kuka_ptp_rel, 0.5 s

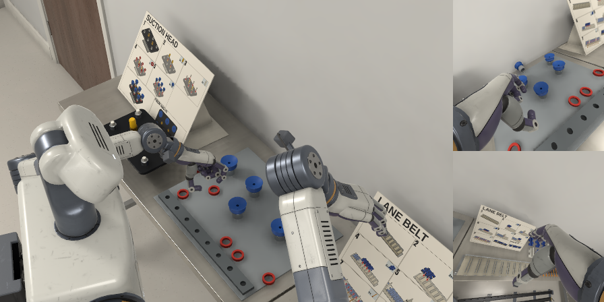R joints 100 33 -58 110 -106 112 -114, 500 -118 519, 0 0 -100, 100 0 0, 96, tips 15 -12 123, 21 106 124, 4 106 125, -13 107 122, -28 104 102. L joints -37 41 31 113 76 -47 -6, 381 427 93, 15 -37 -92, -99 -8 -13, 27, tips 16 -18 107, 16 -76 107, 6 -43 74, -10 -40 66, -21 -40 59. Torso joints 840. Base. Camera 122 -775 1445, 18 69 -70, 96 -28 -3

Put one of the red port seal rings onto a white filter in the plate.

L: PTP_REL {A1 14.63, A2 3.53, A3 -22.46, A4 6.39, A5 -19.07, A6 -3.75, A7 6.60}
L: GRIP(27.0)
